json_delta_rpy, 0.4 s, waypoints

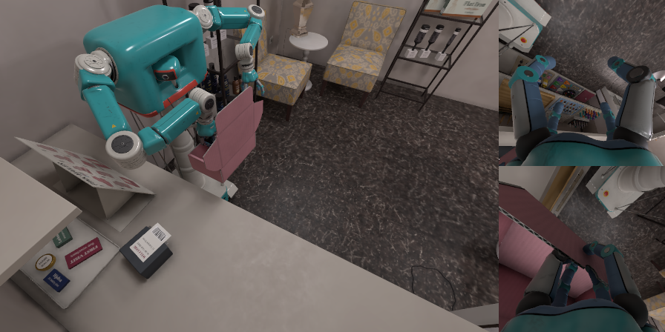R 369 -133 1001, 1 -2 -100, 2 100 -2, 0, tips 0 -3 121, 11 0 122, 0 4 121, -7 0 122. L 320 301 979, 26 0 -97, -1 100 0, 96, tips 0 54 123, 55 0 123, 0 -55 123, -55 0 123. Base. Camera 853 -612 1696, -32 53 -79, 85 53 1

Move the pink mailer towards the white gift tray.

{"right": {"position": {"x": 10.2, "y": -16.2, "z": -4.2}, "rotation": {"roll": 0.0, "pitch": -0.2, "yaw": 0.0}, "thumb": {"thumb_x": 0.0, "thumb_y": 18.5, "thumb_z": -14.7}, "index": {"index_x": -26.6, "index_y": 0.0, "index_z": -19.7}, "middle": {"middle_x": 0.0, "middle_y": -25.5, "middle_z": -22.4}, "ring": {"ring_x": 27.5, "ring_y": 0.0, "ring_z": -23.2}}, "left": {"position": {"x": -0.1, "y": 0.0, "z": 0.0}, "thumb": {"thumb_x": 0.0, "thumb_y": -0.6, "thumb_z": 0.3}, "index": {"index_x": 0.7, "index_y": 0.0, "index_z": 0.0}, "middle": {"middle_x": 0.0, "middle_y": 0.3, "middle_z": 0.0}, "ring": {"ring_x": 0.1, "ring_y": 0.0, "ring_z": -0.4}}, "base": {"forward": 0.1, "left": 0.0, "turn_left": 0.0}}
